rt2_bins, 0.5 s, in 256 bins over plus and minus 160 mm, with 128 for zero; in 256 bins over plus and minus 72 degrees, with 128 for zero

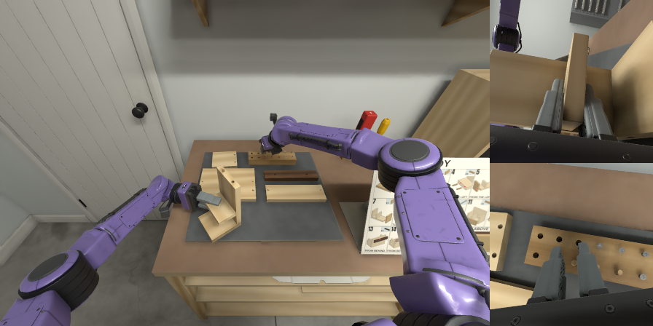R 734 -283 84, 57 5 -82, 9 -100 0, 19. L 508 -34 89, -55 -84 0, 0 0 -100, 22. Base. Head -15 43. Camera 130 -22 612, 70 -20 -68, -27 -96 0

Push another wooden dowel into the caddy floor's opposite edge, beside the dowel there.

0 128 128 108 128 128 128 203 128 128 128 128 128 128 255 128 128 128 128 128
